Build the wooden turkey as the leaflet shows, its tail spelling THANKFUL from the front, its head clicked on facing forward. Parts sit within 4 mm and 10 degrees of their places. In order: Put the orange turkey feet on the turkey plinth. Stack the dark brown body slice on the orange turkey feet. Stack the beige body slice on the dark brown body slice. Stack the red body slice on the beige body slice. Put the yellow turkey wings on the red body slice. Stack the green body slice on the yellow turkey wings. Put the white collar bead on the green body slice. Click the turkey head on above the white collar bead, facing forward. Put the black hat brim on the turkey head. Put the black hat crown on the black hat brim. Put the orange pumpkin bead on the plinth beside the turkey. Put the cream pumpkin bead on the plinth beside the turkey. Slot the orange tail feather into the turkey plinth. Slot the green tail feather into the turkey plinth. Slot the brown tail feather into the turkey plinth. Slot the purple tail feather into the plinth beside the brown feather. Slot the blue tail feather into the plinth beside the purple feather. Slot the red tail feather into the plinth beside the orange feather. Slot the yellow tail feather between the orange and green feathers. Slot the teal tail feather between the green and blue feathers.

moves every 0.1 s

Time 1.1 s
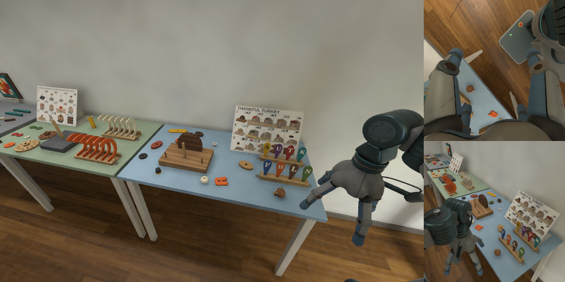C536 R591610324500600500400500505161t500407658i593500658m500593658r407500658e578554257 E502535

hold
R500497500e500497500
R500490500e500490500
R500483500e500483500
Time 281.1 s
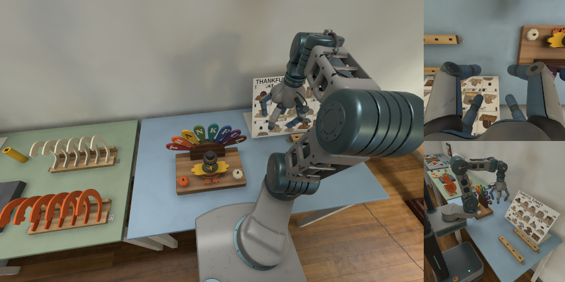C554 R563621363500600500421500561080t500450657i549500658m500549658r450500658e555548292 E493554

done
